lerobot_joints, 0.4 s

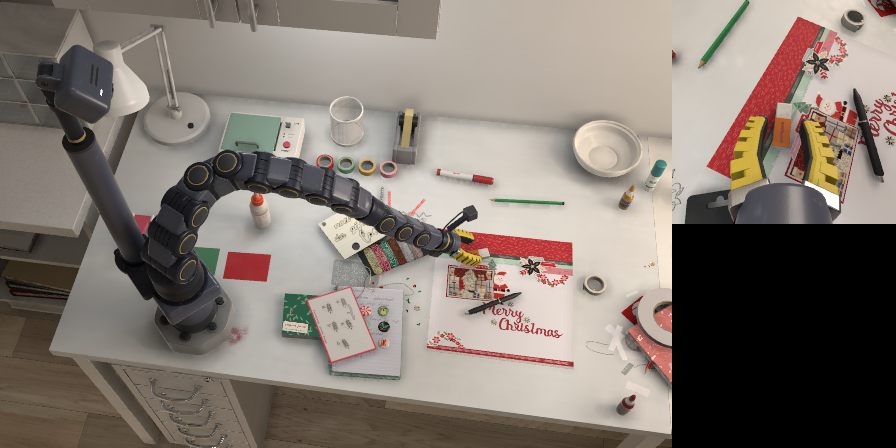R joints -17 26 32 15 134 4 23, 569 -240 41, 68 -31 -67, -41 -91 0, 37. Camera -135 -776 1501, 29 45 -85, 81 -59 -3
{"j1.pos": -17.3, "j2.pos": 25.8, "j3.pos": 31.7, "j4.pos": 14.7, "j5.pos": 134.2, "j6.pos": 3.6, "j7.pos": 22.5, "grip.pos": 42}

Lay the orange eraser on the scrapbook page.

{"j1.pos": -21.2, "j2.pos": 22.2, "j3.pos": 35.7, "j4.pos": 14.2, "j5.pos": 129.5, "j6.pos": 0.9, "j7.pos": 18.0, "grip.pos": 41}
